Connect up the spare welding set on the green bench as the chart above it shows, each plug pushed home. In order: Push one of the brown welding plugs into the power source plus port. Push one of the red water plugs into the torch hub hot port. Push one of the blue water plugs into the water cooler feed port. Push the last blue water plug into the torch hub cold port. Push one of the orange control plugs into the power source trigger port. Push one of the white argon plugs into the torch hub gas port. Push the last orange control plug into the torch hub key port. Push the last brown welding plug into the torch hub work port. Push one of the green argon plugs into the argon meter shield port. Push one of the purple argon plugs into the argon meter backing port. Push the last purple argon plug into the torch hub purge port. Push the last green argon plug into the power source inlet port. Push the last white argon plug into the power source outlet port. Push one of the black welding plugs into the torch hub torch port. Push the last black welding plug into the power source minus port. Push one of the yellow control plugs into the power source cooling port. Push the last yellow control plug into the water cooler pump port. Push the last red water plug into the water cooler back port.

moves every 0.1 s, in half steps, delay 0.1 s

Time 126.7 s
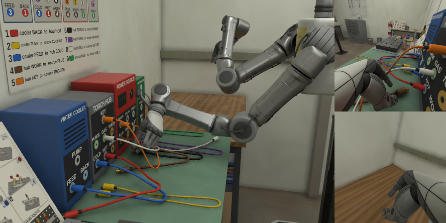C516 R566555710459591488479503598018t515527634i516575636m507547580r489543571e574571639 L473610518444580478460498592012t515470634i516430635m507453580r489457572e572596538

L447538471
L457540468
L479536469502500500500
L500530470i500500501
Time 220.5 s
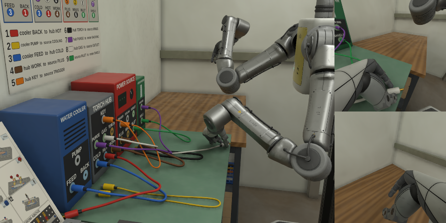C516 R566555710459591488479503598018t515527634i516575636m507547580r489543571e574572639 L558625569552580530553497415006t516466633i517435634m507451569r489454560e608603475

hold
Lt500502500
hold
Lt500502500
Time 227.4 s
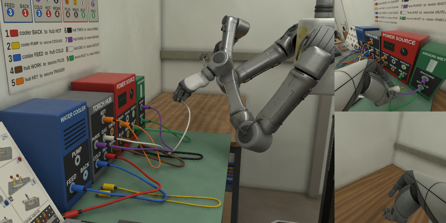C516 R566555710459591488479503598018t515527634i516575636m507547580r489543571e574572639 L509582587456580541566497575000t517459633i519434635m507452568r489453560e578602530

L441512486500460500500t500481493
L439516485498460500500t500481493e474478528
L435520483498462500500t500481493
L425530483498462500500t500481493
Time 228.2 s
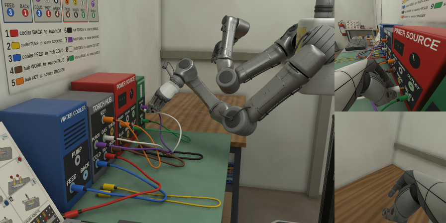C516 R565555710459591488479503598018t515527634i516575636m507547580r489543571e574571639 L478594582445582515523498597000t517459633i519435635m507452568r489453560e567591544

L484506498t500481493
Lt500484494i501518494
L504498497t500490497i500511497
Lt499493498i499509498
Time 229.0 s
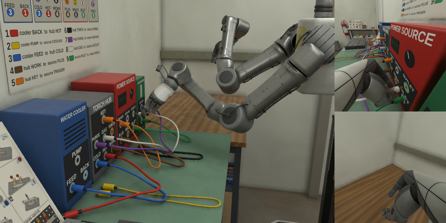C516 R566555710459591488479503598018t515527634i516575636m507547580r489543571e574571639 L476595582444582514522498598001t517460634i517434635m507452568r489453560e566590544

Lt499492497
Lt499491497
Lt499491497
L500500500t499491497
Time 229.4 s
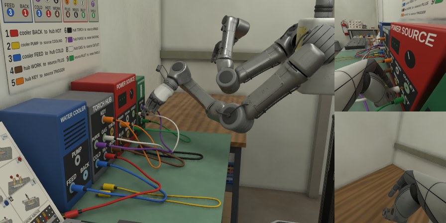C516 R566555710459591488479503598018t515527634i516575636m507547580r489543571e574571639 L476595582444582514522498598001t517460634i517434635m507452568r489453560e566590544

L494500503t499492497
L491500505t499492497
L490500503t498492497
L490500501t498491497
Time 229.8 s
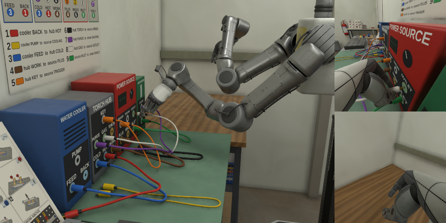C516 R566555710459591488479503598018t515527634i516575636m507547580r489543571e574571639 L474596583444582514522498598001t517460633i517434635m507452568r489453560e565589545

L492496499t498491498
L494496499t498491498
Lt498491497
Lt498489496i502511496
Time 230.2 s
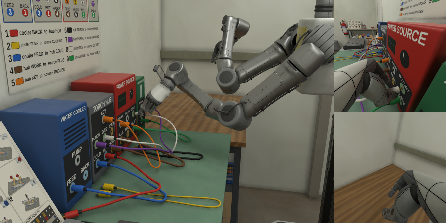C516 R566555710459591488479503598018t515527634i516575636m507547580r489543571e574571639 L473596583444582514522498598001t517460634i517434635m507452568r489453560e564588545

Lt498487496i502513496
Lt499485495i503515495
L498498500t500477490i504523490m500500501r500501501
L492498501t502465482i506535482
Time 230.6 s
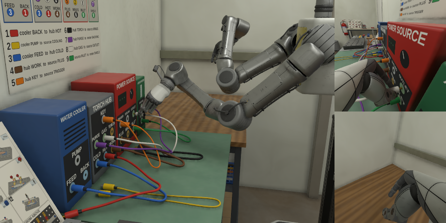C516 R566555710459591488479503598018t515527634i516575636m507547580r489543571e574571639 L472596583444582514522498598000t517459633i517435635m507452568r489454560e564588545

L490498501t501479492i503521492r500500501
L492498501t500499500i501502500m500500499r500499499
Lt500502500i500499500m500500499
Li500499500
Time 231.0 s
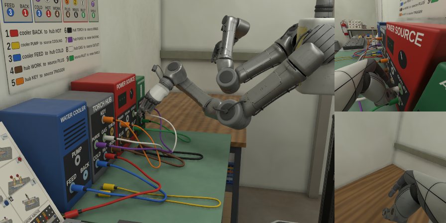C516 R566555710459591488479503598018t515527634i516575636m507547580r489543571e574571639 L471596583444582514522498598001t517460634i518433635m507452568r489453560e564587546

Lt500502500i500499500
L502500498i500499500
Lt500502500i500498500
hold
hold
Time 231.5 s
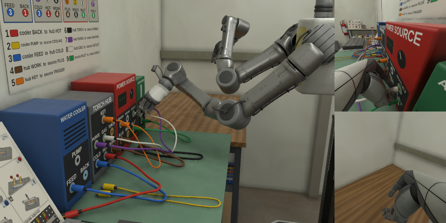C516 R566555710459591488479503598018t515527634i516575636m507547580r489543571e574571639 L471596583444582514522498598004t517462634i518431635m507452567r489453559e564587546

L504502497t499503500i499500500m500501506r500502505
L504504497t500499501i499502500m500501513r500504512
Lt500498501i499504500
Li500505500
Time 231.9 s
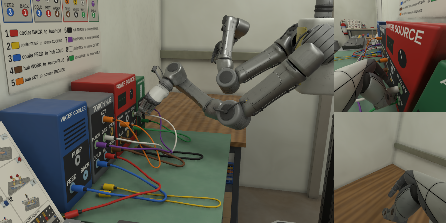C516 R566555710459591488479503598018t515527634i516575636m507547580r489543571e574571639 L471597583444582514522498598004t516463634i517432635m507453577r489456568e564587546

Lt501495500i500501500
Lt501486495i502513495m500500499r500500499
Lt503472488i505527488m500500496r500500497
Lt505461478i508539478
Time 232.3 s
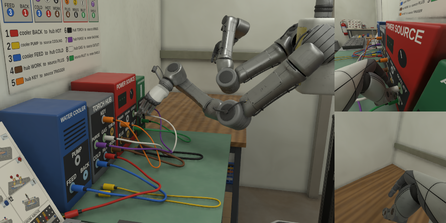C516 R566555710459591488479503598018t515527634i516575636m507547580r489543571e574571639 L471597583444582514522498598001t517460634i517434635m507453580r489457571e564587546

Lt505462479i508538479m500500497r500500497
L498498500t505463480m500500497r500500497
L494498501t505463480m500500497r500500497
L488498502t504463480m500500497r500500497
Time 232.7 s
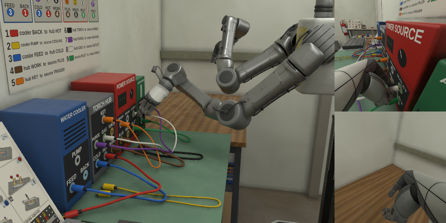C516 R566555710459591488479503598018t515527634i516575636m507547580r489543571e574571639 L471597583444582514522498598000t517459634i517434635m507453575r489457566e564587546

L482498503t504463480m500500497r500499497
L480498503t504463480m500500497r500499497
Lt504463480i508539479m500500497r500499497
L494498499t505463480i508538480m500500497r500499498
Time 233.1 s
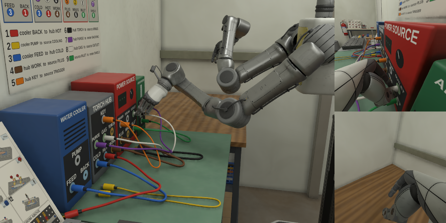C516 R566555710459591488479503598018t515527634i516575636m507547580r489543571e574572639 L469596584445582514521498598000t517459634i517434635m507452571r489456563e563585547

L499500496t505463480m500499497
L501500496t505463480r500498499
Lt505463480
Lt505463480
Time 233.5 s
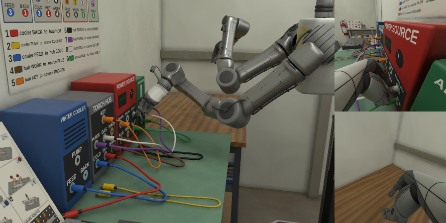C516 R565556710459591488479503598018t515527634i516575636m507547580r489543571e574571639 L470596584444582514522498598000t517459634i517434635m507451568r489454561e563586546

Lt505463480
Lt505463480
Lt502478491i504523491
Lt500498499i500502499
Lt500501500i500499500
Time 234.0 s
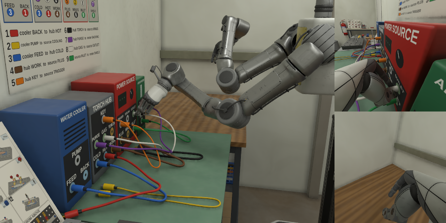C516 R566555710459591488479503598018t515527634i516575636m507547580r489543571e574571639 L470596584444582514522498598001t517460634i517434635m507451568r489453560e563586546

hold
L502498498t500500499i500499500
hold
Lt500503500i500496500
Lt499509500i500494500m500502504r500502505
Lt498510500m500503505r500501506
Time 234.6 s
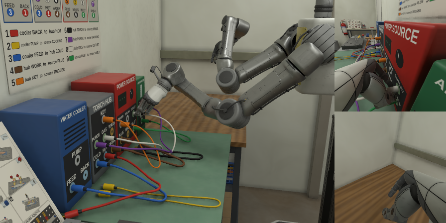C516 R566555710459591488479503598018t515527634i516575636m507547580r489543571e574571639 L469597584444582514522498598006t516463634i517430635m507452568r489454561e563586546

Lt499506500i500498500m499501509r500501506
L513486492r500501506
L534460483500498500500t500500501m500498505
L551448460500492500500i500501500m500500502r500501503e503512479
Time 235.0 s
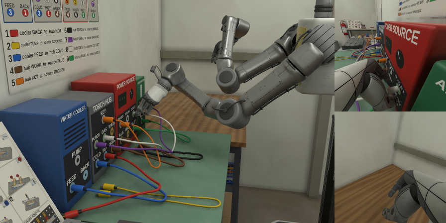C516 R565555710459591488479503598018t515527634i516575636m507547580r489543571e574571639 L471595583444582514522498598015t515471634i517426635m506453577r489456569e564587545

L555464431500482502500m500500502e510522470
L547486406500474502500m500500502e530534482
L539500395500470502500r500500501e546538497
L534518402498472502500e550538499
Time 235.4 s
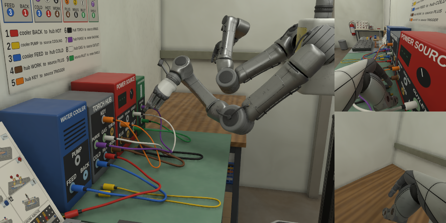C516 R566555710459591488479503598018t515527634i516575636m507547580r489543571e574571639 L481588568442581508509497600015t515471634i517427635m507453579r489456571e570594541

L529550419498476502500e546538485
L522580440498482502500e545536475
L513598466498488502500e543532478
L506586485
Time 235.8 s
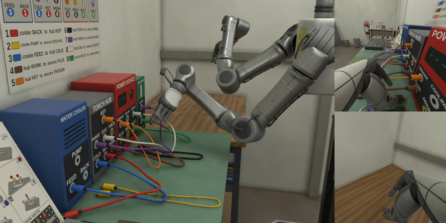C516 R566555710459591488479503598018t515527634i516575636m507547580r489543571e574571639 L486600553440580498494498600015t515471634i517427635m507453580r489456572e580602537

L503548495
hold
hold
L502498498
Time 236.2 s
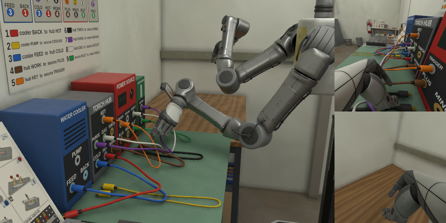C516 R566555710459591488479503598018t515527634i516575636m507547580r489543571e574572639 L487609552440580497493498600015t515471634i517427635m507453580r489456572e583603537

hold
L498500498
L477516497
L451534495
L442544492
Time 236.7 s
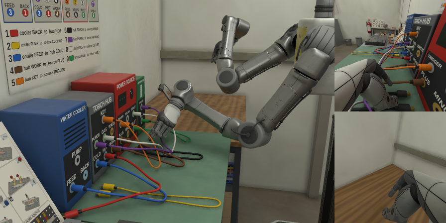C516 R566555710459591488479503598018t515527634i516575636m507547580r489543571e574572639 L481613551440580497493498600015t515471634i517427635m507453580r489456572e580602537

L452542491
L473536484
L492528475i500501500
L499528478
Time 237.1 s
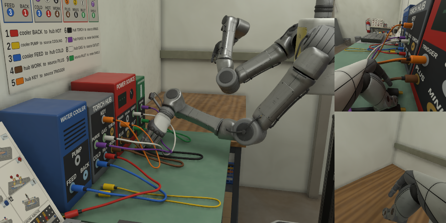C516 R566555710459591488479503598018t515527634i516575636m507547580r489543571e574571639 L475620548439580497492498600013t515471634i517430635m507453580r489456572e578601536

L500528486i499497501
L499522492i498494502
Li497492502
Li497490502
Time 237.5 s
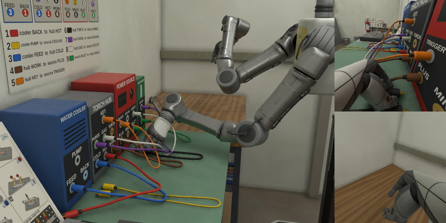C516 R566555711459591488479503598018t515527634i516575636m507547580r489543571e574572639 L475623547439579497493499600011t515471635i517433635m507453580r489456572e579601535

Li497489502
L501508494501500496500i497488502
L499506494504500485500i497488501
L495504493504500471500i497489501e465474511
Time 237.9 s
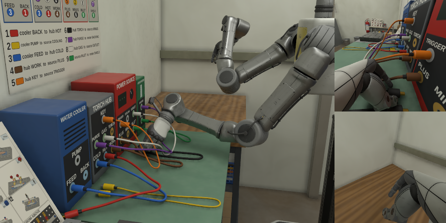C516 R566555711459591488479503598018t515527634i516575636m507547580r489543571e574572639 L475624547442582497493499600014t515471635i516429636m507453580r489456572e578601536

L493502493505500463500i497490500e452464515
L493500493504500461500
L497502492504500473500
Li498492500
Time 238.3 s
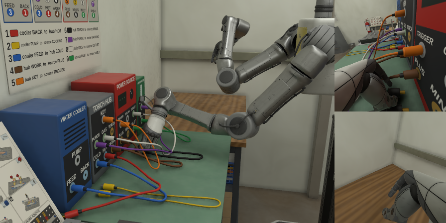C516 R566556711459591488479503598018t515527634i516575636m507547580r489543571e574572639 L474623547462593498493499600015t515471634i516426636m507453580r489456572e570594539

hold
L501504494502500498500
hold
Lt500498500i499495501
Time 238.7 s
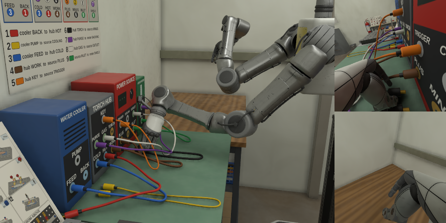C516 R566555711459591488479503598018t515527634i516575636m507547580r489543571e574572639 L475623547464593498493499600015t515471635i516426635m507453580r489456572e569594539

Lt501494500i500503501
hold
Lt501495500i501505500
L499504496t501495500i501506500
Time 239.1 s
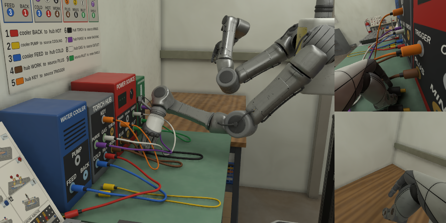C516 R566555710459591488479503598018t515527634i516575636m507547580r489543571e574572639 L475624547464593498492499600008t516467635i516431636m507453580r489456572e569594539

Lt501493498i501507498r500500499
Lt503478492i504522492m500500497r500500497
Lt504465485i506534485
Lt503471489i505528489m500500496r500500497
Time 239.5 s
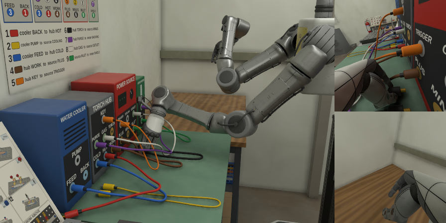C516 R566555710459591488479503598018t515527634i516575636m507547580r489543571e574572639 L475624547464593498492499600004t516464634i517434635m507453577r489456569e569594539

L498504498t502478493i503521493m500500497r500500497
Lt502482494i503517494m500500497r500500497
Lt501485495i502514495m500500497r500500497
Lt501487496i502513496m500500497r500499497
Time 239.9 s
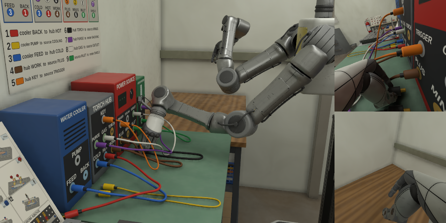C516 R566555710459591488479503598018t515527634i516575636m507547580r489543571e574572639 L475624547464593498492499600005t516465634i517433636m507453574r489456566e569594539

Lt501489497i501511497m500500497r500499497
Lt501489497i502510497m500500497r500499497
Lt501490498m500500497
Lt501491498i502509498r500499498
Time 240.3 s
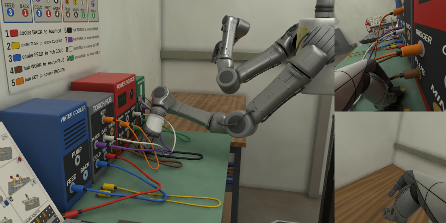C516 R566555710459591488479503598018t515527634i516575636m507547580r489543571e574572639 L475624547464593498492499600006t516465635i517433636m507452570r489455562e569594539

Lt500494498i501506498m500500501r500500501
Lt499502499i500498499m500499504r500501506
Lt499509500i500492500m500501505
Lt499509500i500491500m499501508r500501506
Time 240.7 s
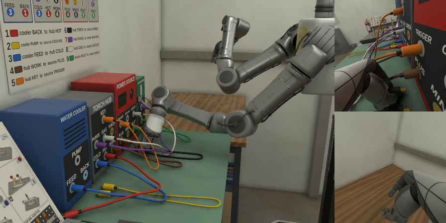C516 R566555710459591488479503598018t515527634i516575636m507547580r489543571e574572639 L475624547464593498492499600012t515471634i517431635m507453574r489456567e569594539

Lt499508500i500490501r500501505
Lt499503500i499490501m500500505
Li499491501
L499504494502502502500t501497500i499496501
